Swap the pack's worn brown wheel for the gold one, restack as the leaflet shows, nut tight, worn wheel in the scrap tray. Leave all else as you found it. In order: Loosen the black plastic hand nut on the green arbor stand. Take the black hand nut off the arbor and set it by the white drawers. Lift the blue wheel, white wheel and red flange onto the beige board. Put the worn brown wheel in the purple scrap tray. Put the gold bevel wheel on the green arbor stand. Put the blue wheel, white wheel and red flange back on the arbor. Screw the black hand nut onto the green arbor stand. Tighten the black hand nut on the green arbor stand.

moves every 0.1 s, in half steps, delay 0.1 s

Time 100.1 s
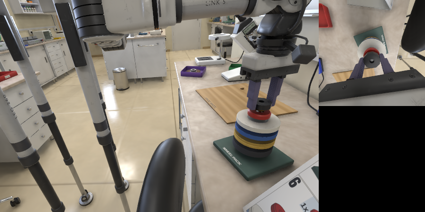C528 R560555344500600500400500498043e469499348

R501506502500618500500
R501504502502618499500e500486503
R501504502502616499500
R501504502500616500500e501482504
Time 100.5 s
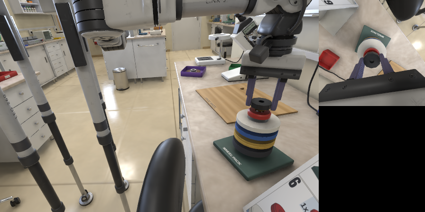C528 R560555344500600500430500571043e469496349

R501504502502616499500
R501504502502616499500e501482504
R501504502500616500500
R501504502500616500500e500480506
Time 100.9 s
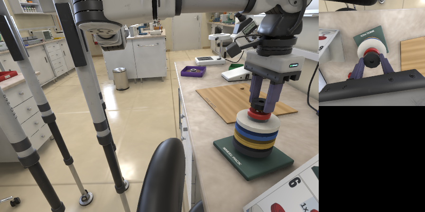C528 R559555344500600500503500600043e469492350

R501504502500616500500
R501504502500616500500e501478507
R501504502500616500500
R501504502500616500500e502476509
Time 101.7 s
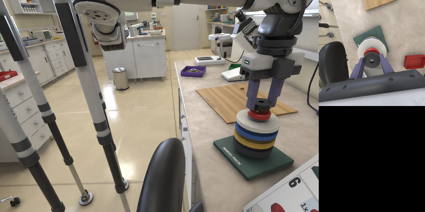C528 R560555344500600500600500491043e470486352

R501504502500616500500e497508497
R501504502500614500500
R501504502500614500500
R501504502500608500500e504482507
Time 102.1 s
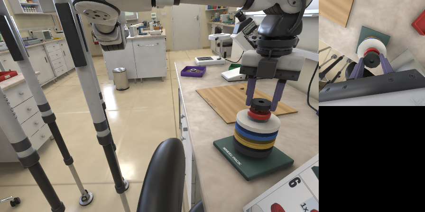C528 R560555344500600500563500422043e470486352

R501502502500572500500
hold
hold
R501502502500500500500
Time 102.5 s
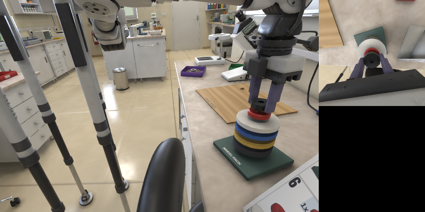C528 R560555344500600500525500403043e470484353

hold
hold
R501504502500498500511
hold
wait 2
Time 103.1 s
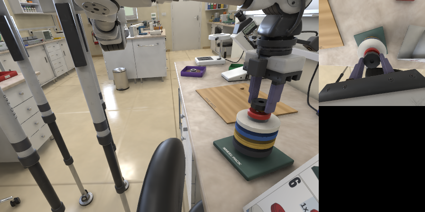C528 R560556344500600500526500403054e470484353

R499498498500476500500
R499496498500434500500
R500496500500400500500e496518493
R500498500500386500500
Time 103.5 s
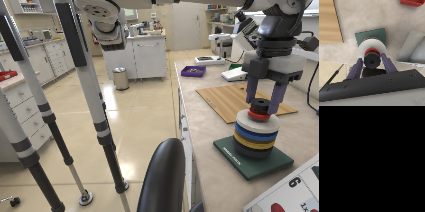C528 R560556344500600500552500415054e470487352

R500500500500384500500e498518494
R500502500500384500500
R501500502500384500500e498518494
R500500500500386500500
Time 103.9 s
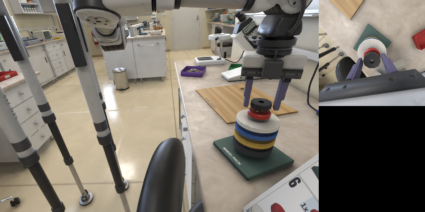C528 R560556344500600500598500479054e469491350

R500500500500386500500e499516496
R500502500500386500500
R500500500500384500500e499518496
R500500500500384500500
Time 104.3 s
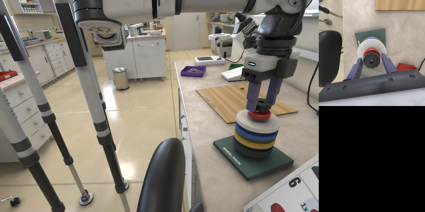C528 R560556344500600500583500556054e469495349

R499500498500384500500e500512497
R500500500500386500500
R502500499500386500500e499510498
R500500500500386500500
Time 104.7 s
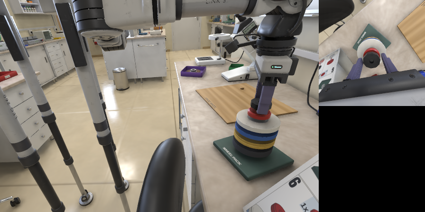C528 R560555344500600500517500599054e469498349

R500500500500384500500e502508499
R500502500499384498500
R500500500499384498500
R500500500500386500500e502512499
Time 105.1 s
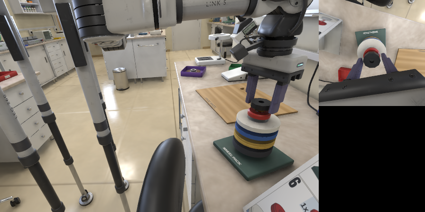C528 R560556344500600500440500580054e469501348

R500500500498386501500
R500500500498384501500e500504500
R500500500500384500500
R500500500500386500500e499510498
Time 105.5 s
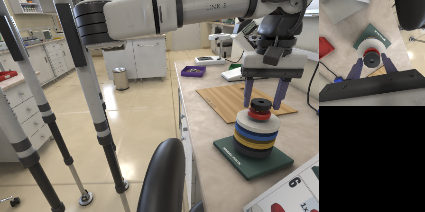C528 R560556344500600500401500512054e469503348

R500500500500386500500e499510498
R500500500500384500500
R500500500500384500500e500504500
R500502500500384500500
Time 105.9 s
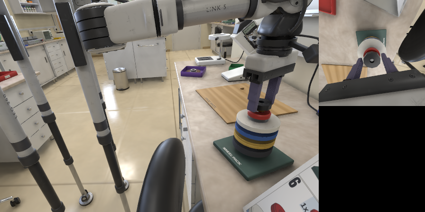C528 R560555344500600500423500436054e469505348

R500500500500410500500
R500500500500452500500
hold
hold
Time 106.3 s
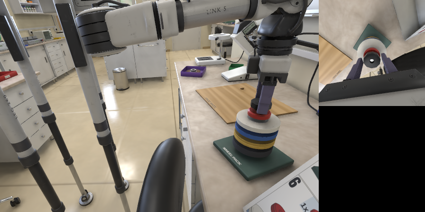C528 R560556344500600500464500407054e470506348

hold
R500500500500500500460
R500500500500500500460
R500500500500500500460
hold
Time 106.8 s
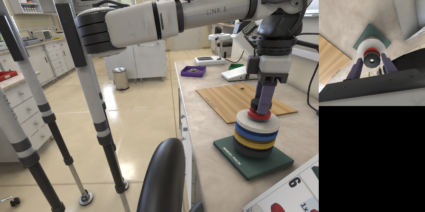C528 R560556344500600500464500407044e470506348

R500500500500500500460
R501500502500500500490
R501500502500524500490e498490501
R501500502500568500490
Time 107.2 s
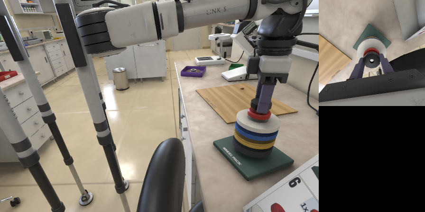C528 R560556344500600500460500409043e469505348

R501500502500602500500e498490501
R501500502500614500500
R501500502500614500500e498490501
R501500502500614500500
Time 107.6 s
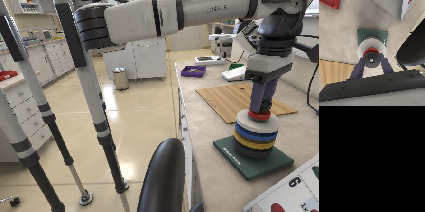C528 R560556344500600500408500460043e469504348

R501500502500616500500e498488501
R501500502500616500500
R501500502500616500500e498488501
R501500502500616500500
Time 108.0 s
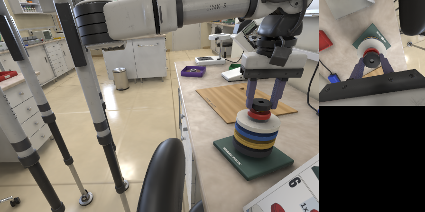C528 R560556344500600500408500539043e469502348

R501500502500616500500e498490501
R501500502500614500500e500484503
R501500502500614500500
R501500502500616500500e500486503
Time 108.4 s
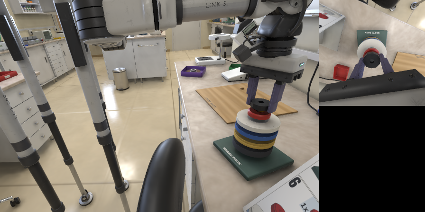C528 R560556344500600500465500593043e469499348

R501500502500616500500
R501500502500614500500e500486503
R501500502500614500500
R501500502500616500500e501482504
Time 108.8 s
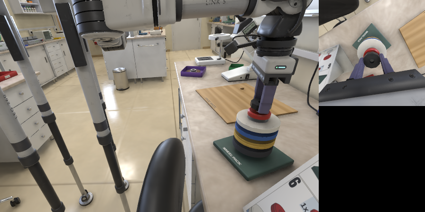C528 R560556344500600500543500590043e469497349

R501500502500616500500
R501500502500616500500e501480504
R501500502500616500500
R501500502500614500500e502480506
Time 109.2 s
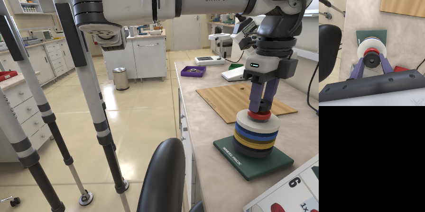C528 R560556344500600500595500531043e469494350

R501500502500614500500
R501500502500616500500e504476507
R501500502500616500500
R501500502500616500500
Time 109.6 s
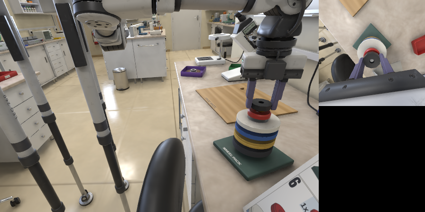C528 R560556344500600500588500453043e469489351

R501500502500614500500e504480507
R501500502500614500500
R501500502500592500500e502478509
R501500502500550500500
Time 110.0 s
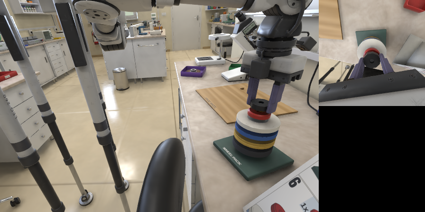C528 R559556344500600500532500405043e470486352

hold
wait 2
R501500502500498500511
hold
hold
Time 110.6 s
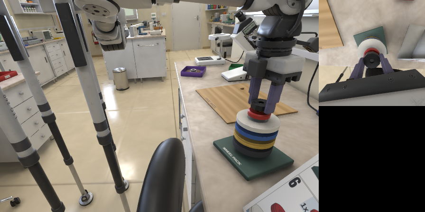C528 R559556344500600500525500403043e470485352

hold
hold
hold
R499500498500476500500
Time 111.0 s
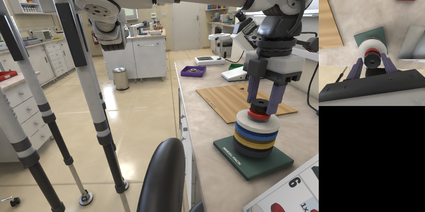C528 R560556344500600500526500403054e470485352

R500500500500434500500
R500500500500400500500e496520493
R500500500500386500500
R499500498500384500500e498516494
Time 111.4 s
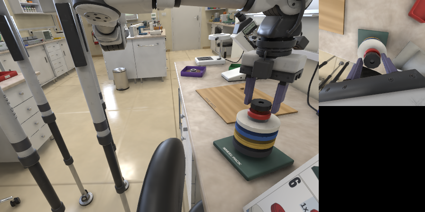C528 R560556344500600500575500434054e470489351

R500500500500384500500
R500500500500386500500
R500500500500386500500e500520494
R502500499500384500500
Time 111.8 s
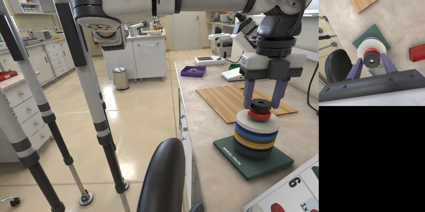C528 R560556344500600500600500509054e469493350

R500500500500384500500e500512497
R500502500500386500500
R500500500498386501500
R500500500500384500500e500514497
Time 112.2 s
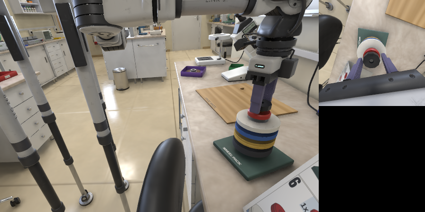C528 R560556344500600500562500578054e469497349

R500500500500384500500
R499500498500386500500e499508498
R500500500500386500500
R500500500500384500500
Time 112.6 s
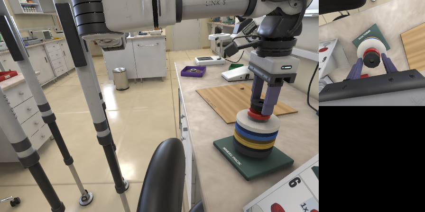C528 R560556344500600500487500599054e469499348

R500500500500384500500e500514497
R500500500499384498500
R500500500499386498500e499506498
R500502500498386501500
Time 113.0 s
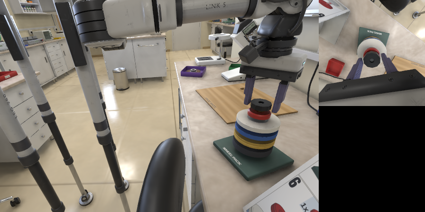C528 R560556344500600500419500559054e469502348

R500500500498386501500e503506500
R501500502500384500500
R500500500500384500500e497504500
R500500500500384500500
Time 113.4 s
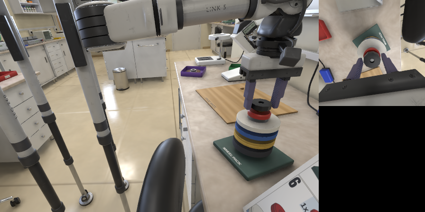C528 R560556344500600500402500482054e469504348

R500500500500386500500e502508499
R500500500500386500500
R500500500500384500500e500502500
R500502500500408500500
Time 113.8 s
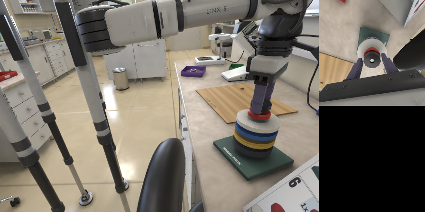C528 R560556344500600500445500416054e469505348

R500500500500452500500
hold
hold
hold
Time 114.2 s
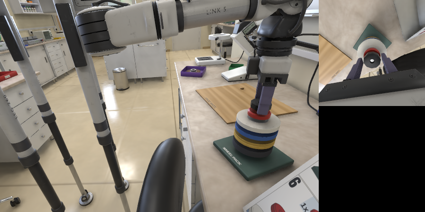C528 R560556344500600500464500407054e469505348

R500500500500500500460
R500500500500500500460
R500500500500500500460
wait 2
R500500500500500500460
R500500500500500500490
